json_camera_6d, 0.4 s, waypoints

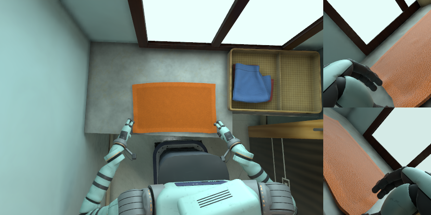R 283 110 1202, -21 -15 97, -33 -92 -21, 38, tips 13 14 104, 18 65 105, 3 65 105. L -152 101 1201, 18 -17 97, -14 97 20, 39, tips 13 -14 105, 18 -65 105, 3 -65 105. Base. Camera 1989, 0 -11 -99
{"right": {"position": [0.283, 0.110, 1.202], "rotation": [-0.922, 0.360, -0.142, -0.328, -0.922, -0.208], "gripper": 0.038, "thumb": [0.013, 0.014, 0.104], "index": [0.018, 0.065, 0.105], "middle": [0.003, 0.065, 0.105]}, "left": {"position": [-0.152, 0.101, 1.201], "rotation": [0.973, 0.176, -0.148, -0.144, 0.969, 0.201], "gripper": 0.039, "thumb": [0.013, -0.014, 0.105], "index": [0.018, -0.065, 0.105], "middle": [0.003, -0.065, 0.105]}, "base": [0.000, 0.000, 0.000]}

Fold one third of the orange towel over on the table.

{"right": {"position": [0.285, 0.106, 1.163], "rotation": [-0.922, 0.360, -0.141, -0.327, -0.922, -0.208], "gripper": 0.038, "thumb": [0.013, 0.014, 0.104], "index": [0.018, 0.065, 0.105], "middle": [0.003, 0.065, 0.105]}, "left": {"position": [-0.154, 0.095, 1.161], "rotation": [0.973, 0.176, -0.147, -0.145, 0.969, 0.201], "gripper": 0.038, "thumb": [0.013, -0.014, 0.105], "index": [0.018, -0.064, 0.105], "middle": [0.003, -0.065, 0.105]}, "base": [0.000, 0.000, 0.000]}
